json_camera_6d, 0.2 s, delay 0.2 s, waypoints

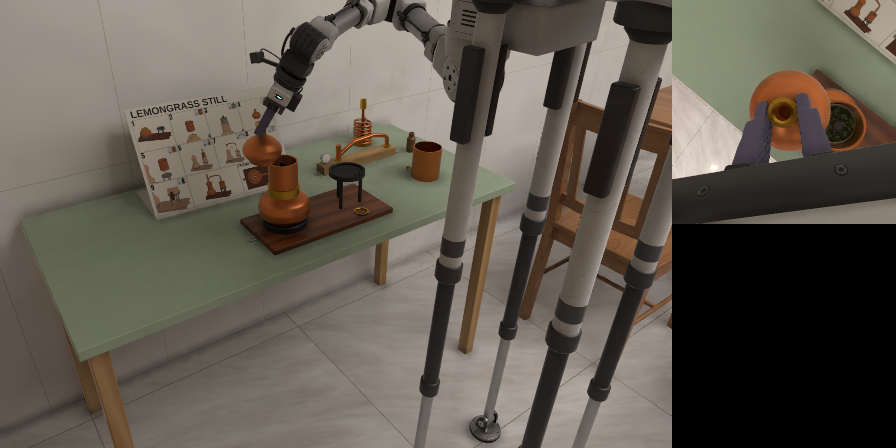R -170 -219 1272, -51 72 48, 8 -51 85, 23. Base. Camera 1493, 1 -86 -52
{"arm": {"position": [-0.170, -0.219, 1.272], "rotation": [-0.859, -0.471, -0.201, 0.081, -0.513, 0.855], "gripper": 0.023}, "base": [0.000, 0.000, 0.000]}

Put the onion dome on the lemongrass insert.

{"arm": {"position": [-0.150, -0.232, 1.298], "rotation": [-0.859, -0.471, -0.202, 0.080, -0.513, 0.855], "gripper": 0.000}, "base": [0.000, 0.000, 0.000]}
